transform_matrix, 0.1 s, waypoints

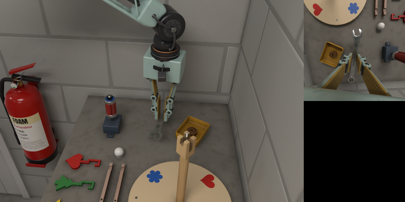R 876 400 88, -2 -1 -100, -99 17 1, 19. Base. Camera 924 -375 756, -9 78 -62, 99 11 0
matrix: -0.168 -0.986 -0.015 0.876 -0.986 0.168 -0.010 0.400 0.013 0.013 -1.000 0.088; gripper: 0.019
base: 0.000 0.000 0.000

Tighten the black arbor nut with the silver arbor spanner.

matrix: -0.072 -0.997 -0.006 0.886 -0.997 0.073 -0.010 0.396 0.011 0.006 -1.000 0.038; gripper: 0.000
base: 0.000 0.000 -0.001
